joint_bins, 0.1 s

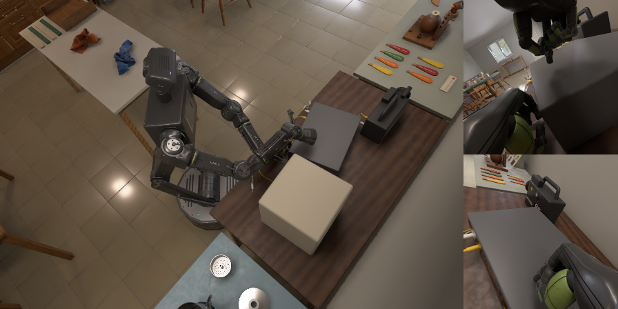R joints 62 11 -63 62 39 -58 50, 654 -16 125, -1 24 -97, 100 3 0, 0, tips 21 44 80, 17 47 124, 6 44 75, -10 41 66, -22 39 60. L joints 52 -19 -84 38 -2 -96 128, 561 -25 31, 37 18 -91, -48 -81 -35, 1, tips 15 -35 105, 19 -57 109, 7 -45 64, -10 -42 57, -22 -42 51. Torso joints 467. Base. Camera 445 -843 1501, -12 48 -87, 99 0 -14

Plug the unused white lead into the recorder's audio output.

128 128 128 128 128 128 128 0 128 128 128 128 128 128 128 128 128 128 128 128 128 128 128 128 129 128 130 128 127 128 0 128 126 127 128 129 128 128 128 128 128 128 128 128 128 128 128 128 128 128
